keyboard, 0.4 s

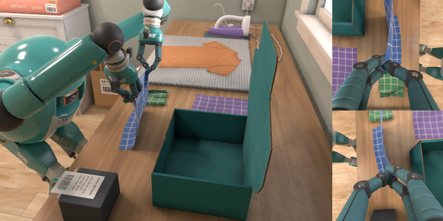R -111 419 755, 9 90 43, 98 1 -22, 0, tips 0 2 142, 12 3 146, -12 -8 142. L -65 424 971, -9 93 -36, -97 0 23, 0, tips 0 0 143, 12 -3 146, -12 3 145. Base. Camera 1382, 0 53 85, 100 0 0

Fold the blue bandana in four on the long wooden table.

R> d33 f33 s8 L> d33 f33 s8
